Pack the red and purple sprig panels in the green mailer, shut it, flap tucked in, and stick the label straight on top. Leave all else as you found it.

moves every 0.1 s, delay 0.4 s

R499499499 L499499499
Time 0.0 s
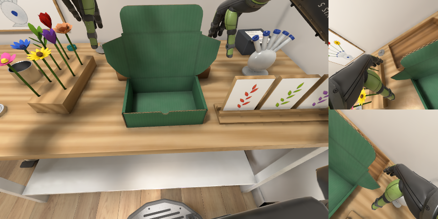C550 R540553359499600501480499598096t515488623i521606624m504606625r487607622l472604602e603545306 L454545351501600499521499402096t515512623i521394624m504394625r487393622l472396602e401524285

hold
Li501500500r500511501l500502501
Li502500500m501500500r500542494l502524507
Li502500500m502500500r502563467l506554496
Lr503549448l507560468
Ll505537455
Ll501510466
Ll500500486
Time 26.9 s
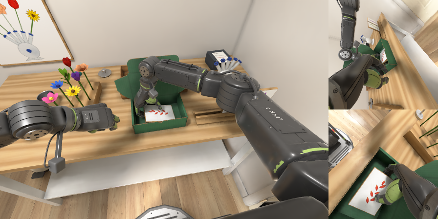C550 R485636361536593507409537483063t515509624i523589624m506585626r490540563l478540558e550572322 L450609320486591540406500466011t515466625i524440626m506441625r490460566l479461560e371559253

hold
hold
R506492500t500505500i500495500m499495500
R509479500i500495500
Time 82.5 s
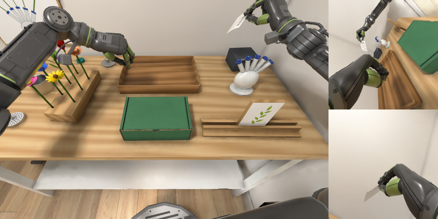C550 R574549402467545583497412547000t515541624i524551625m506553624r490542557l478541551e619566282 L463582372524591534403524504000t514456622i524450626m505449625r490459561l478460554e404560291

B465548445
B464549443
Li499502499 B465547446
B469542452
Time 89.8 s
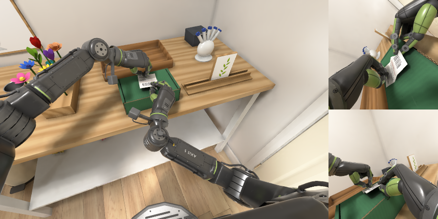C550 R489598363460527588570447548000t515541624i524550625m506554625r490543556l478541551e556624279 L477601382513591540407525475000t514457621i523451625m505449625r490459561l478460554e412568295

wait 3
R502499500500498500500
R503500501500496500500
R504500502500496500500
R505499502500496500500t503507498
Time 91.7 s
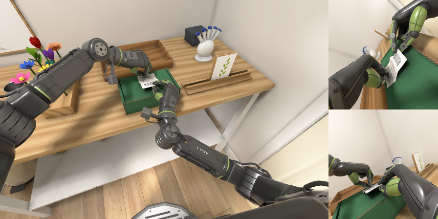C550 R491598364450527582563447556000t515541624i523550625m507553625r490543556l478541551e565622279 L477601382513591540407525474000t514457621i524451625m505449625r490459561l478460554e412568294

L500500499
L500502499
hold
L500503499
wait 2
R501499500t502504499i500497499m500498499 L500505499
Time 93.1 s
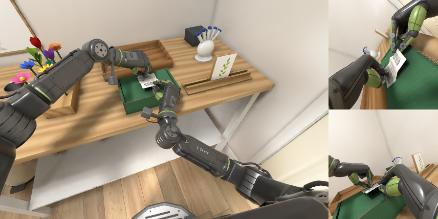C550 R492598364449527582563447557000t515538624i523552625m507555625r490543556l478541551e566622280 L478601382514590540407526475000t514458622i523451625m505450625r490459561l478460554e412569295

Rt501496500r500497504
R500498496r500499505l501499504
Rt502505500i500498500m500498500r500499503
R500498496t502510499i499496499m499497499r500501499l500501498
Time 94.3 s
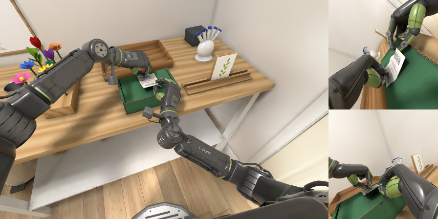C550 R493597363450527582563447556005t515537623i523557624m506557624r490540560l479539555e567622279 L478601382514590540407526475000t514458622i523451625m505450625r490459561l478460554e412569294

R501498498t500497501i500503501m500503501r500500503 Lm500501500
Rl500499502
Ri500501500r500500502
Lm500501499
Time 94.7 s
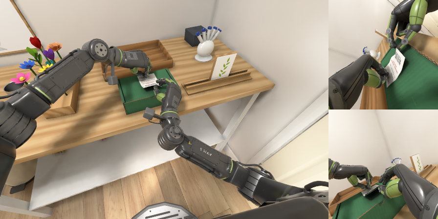C550 R494596362449527582563447556008t515536623i524559625m506559625r490541560l479540555e567623278 L477601383514590540407526475000t514458622i523451625m505450625r490459561l478460554e412569295

Rr500499501l501500501
Rr500500501
R500500499
Rl500500501
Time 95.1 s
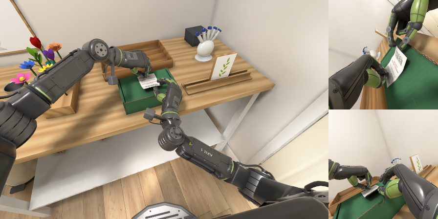C550 R494596361450527582563447556012t515534624i524560625m506560625r490541563l478539557e567623278 L478601382514590540407526475000t514458622i523451625m505450625r490459561l478460554e412569295

R500499499
R501499499r500500501
hold
R501499499t500498500i500501500m500501500r500500502l500500501
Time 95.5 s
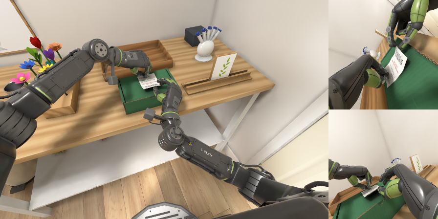C550 R494596361450527582563447556012t515534624i524560625m506560625r490541564l479539558e567623278 L478601382514590540407526475000t514458622i523451625m505449625r490459561l478460554e412569295

R500499499r500499501
R500500499
R500500499
hold
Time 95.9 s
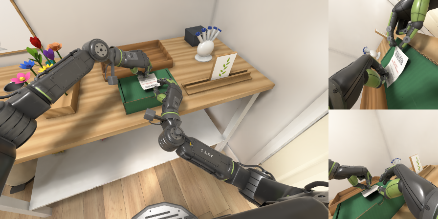C550 R494596361449527582563447556012t515533624i524561625m506560625r491541565l479539559e568623278 L478601382514590540407526475000t514458622i523451625m505449625r490459561l478460554e412569295

R501499499
hold
R500500499
R500500499
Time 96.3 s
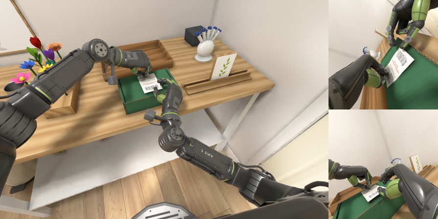C550 R494596360449527582563447556015t515532624i524561625m506561625r491540566l479539559e568623278 L478601382514590540407526475000t514458622i523451625m505449625r490459561l478460554e412569295

R500499498 Lm500502499
hold
hold
R500500500
hold
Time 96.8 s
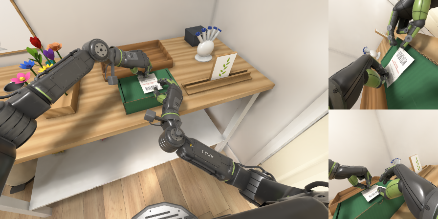C550 R494596360450527582563447556015t515532624i524561625m506561625r491540566l479539559e568623277 L478601382514590540407526475000t514458622i523451625m505450625r490459561l478460554e412569295

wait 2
R505495495 L500502499499500501500
R509492490 L500498499498499501500
R512490493 L503496496495499499500
R512490497 L506495492492500497500
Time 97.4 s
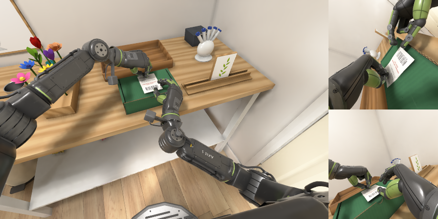C550 R494596360450527582563447556015t515532624i524561625m506561625r491540566l479539559e568623277 L478601382514590540407526475000t514458622i523451625m505450625r490459561l478460554e412569295

R513491500e511495503 L508495490491500497500
R514491501e512494504 L508497491490500497500
R518488503e515493504 L506503493489500496500
R523485505e518491504 L504509496488500495500
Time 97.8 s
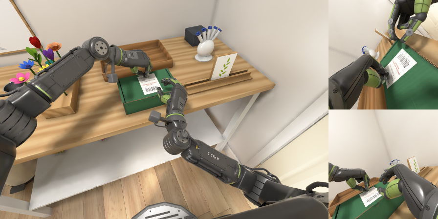C550 R499592357449527582563447557015t515532624i524561625m506561625r491540566l479539559e572622275 L479600380516594532407525472000t514458622i524451625m505450625r490459561l478460554e413567295

R525484507e520489505 L501509498492500497500
R525484508e521488505 L500506499t501495498i499504498m500503498l501500501
R524484509e520487505 Lt503484493i497509496m500509495l501500500
R524483509500501500500e520486505 L501504498t504474487i496514493m499514492r500499498l500500499
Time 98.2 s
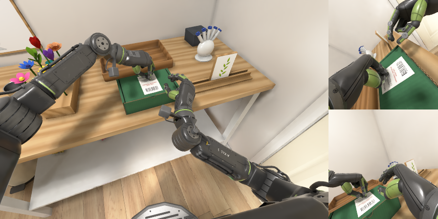C550 R507588359450527582563447556015t515532624i524561625m506561625r491540566l479539559e579619277 L482601377521596518409526468000t514457622i524451625m505450625r490459561l478460554e417567297

R525484510e520485505 L500500498t504474488l500499498
R524485510e521485503 L499495497r500499497l500499498
R521486508 L503493489t505475488i501516493r500499497l500499498
R517487505500500500500 L507494481t506474488l500499498
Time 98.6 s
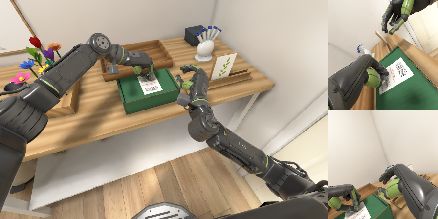C550 R517581363450527582564447556015t515532624i524561625m506561625r491540566l479539559e588614279 L482602377522596515409526467000t514454621i521451625m507450625r490459560l479460554e418567297

R509492502 L505502482
L502508490
L500509496t505479489i500515493m497513492r499499498l500500499
L499506498t504487494i502510496m497509495l500499498
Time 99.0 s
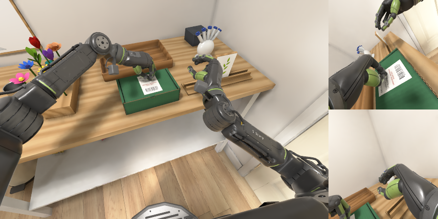C550 R527576366450527582564447556015t515532624i524561625m506561625r491540566l479539559e596608279 L483600373521596515409525467000t513453621i519449626m507448626r490458557l478458552e414567295

Lt502496497i502505498m497504497r500499498
L499505499t501503500i500501500m497501500r500499499
L499500499t501504500r500500502l501501502
L500496497r500501504l501502503
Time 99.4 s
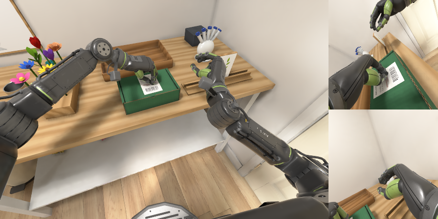C550 R528575367450527582564447556015t515532624i524561625m506561625r491540566l479539559e596607280 L484602371522596516409526467000t515452622i524449626m508448626r490457555l478458550e412569295

L503494488i500501500r500502504l501502504e492495498
R500498498 L506494480r500501503e487496495
L505501483r500501502l501501502
L502508490
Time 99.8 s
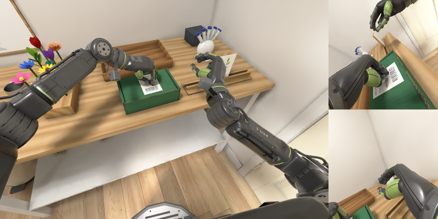C550 R527575367450527582564447556015t515532624i524561625m506561625r491540566l479539559e596607280 L485601370521596515409525467000t515456621i524449626m505448626r490457557l478459552e412569294

L501508496
L500506498
Lt502489497i498506498m500506497r500500501l500500501
Lt503478491i496511495m500511494r500500499l500499500
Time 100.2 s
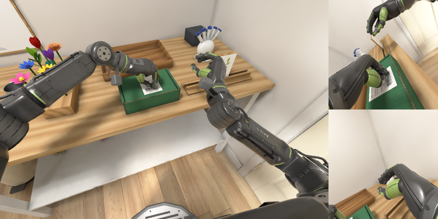C550 R528575367450527582564447556015t515532624i524561625m506561625r491540566l479539559e597607280 L487602364522596516409526467000t515456621i525450626m505449626r490459560l479460554e408569293

Lt504474488i495514493m500513492r500499498l500499498
Lm500513492
L498506499r500499497l500499498
Ll500499498
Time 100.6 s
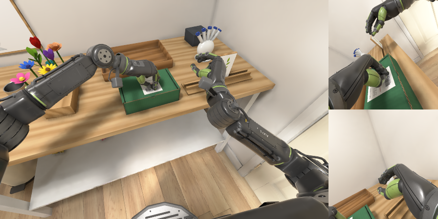C550 R528575367450527582564447556015t515532624i524561625m506561625r491540566l479539559e596607280 L487602364522596516409526467000t514451621i524450625m504450625r490459560l478460554e408569293

R498499499 Lt503477488
Li495515493m497513492
hold
Lt501487494i497510496m498508496r500499498l500499498
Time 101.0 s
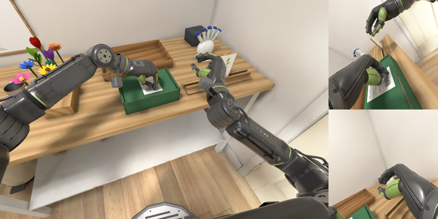C550 R528575367450527582564447556015t515532624i524561625m506561625r491540566l479539559e596607280 L487602364522596516409526467000t516451621i524450625m508450625r490457557l478458552e408569293

Lt500494497i498506498m498505498
Lt499502500i499502500m499501500r499499498
Lt499504500i499500500m499500500r499500501l501501501
Lt499503500i500501500
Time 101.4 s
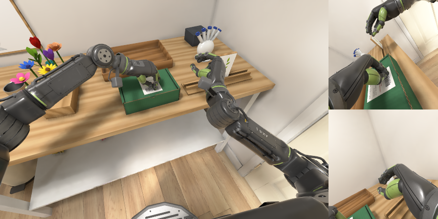C550 R527575367450527582564447556015t515532624i524561625m506561625r491540566l479539559e596608280 L487602364522596516409526467000t516450622i525450626m506449625r490457555l478458550e408569293

L499500499t499505501i501498501m500498501r500501503
L499491499t499514502i502491502m500490502r500501504l501502505
L497476498t499522502i501483501m499482502r500502507l501502507
L493460496t499521501i500482500m500483500r500501504l501502507
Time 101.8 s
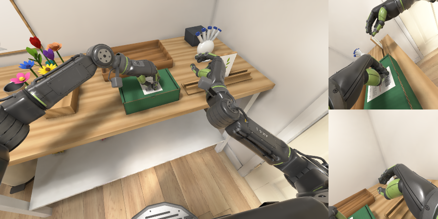C550 R527575367450527582564447556015t515532624i524561625m506561625r491540566l479539559e596608280 L487602364522596516409526467000t515453621i525449626m505449625r489457556l478458550e408569293

L485456492t500512500i500490498m501490499r500500502l500501504e488479497
L476459490i499494499r500500502e482478493
L470464488t501501501l500500502
L468469487i499499500r500500502
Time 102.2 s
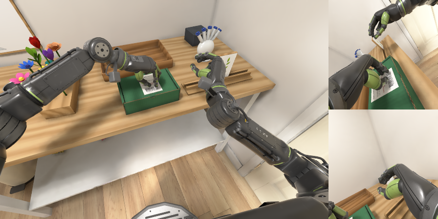C550 R527575367450527582564447556015t515532624i524561625m506561625r491540566l479539559e596607280 L485591363521596516409526468028t513474623i526433627m504431627r490459562l479461558e407565293

L472475489m500501500r500500502
L479481492t501499500i499501499m501501499
L488489495t501499500r500501501
L496495497
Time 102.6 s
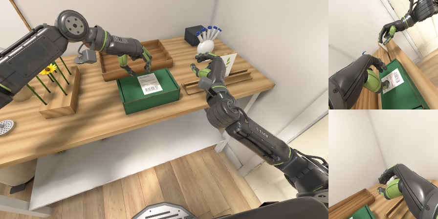C550 R527575367450527582564447556015t515532624i524561625m506561625r491540566l479539559e596607280 L472576358521596516409526467033t514477624i525430626m505429626r490459564l478461560e398557288

hold
hold
hold
hold
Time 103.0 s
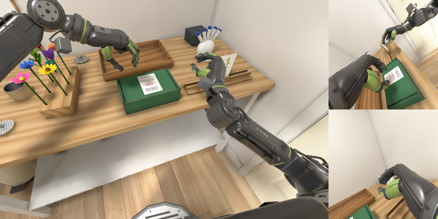C550 R527575367450527582564447556015t515532624i524561625m506561625r491540566l479539559e596607280 L468572357522596516409526468031t515476624i524431625m506431625r490460566l478461560e395555286

L499499499
hold
hold
hold
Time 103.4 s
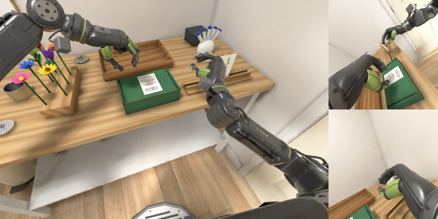C550 R527575367450527582564447556015t515532624i524561625m506561625r491540566l479539559e596607280 L468572357521596515409525468031t515476624i524431625m506431625r490460566l478461560e395555286

hold
hold
hold
hold
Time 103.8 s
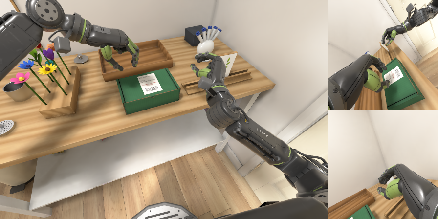C550 R527575367450527582564447556015t515532624i524561625m506561625r491540566l479539559e596607280 L468572357521596515409525468031t515476624i524431625m506431625r490460566l478461560e395555286

done
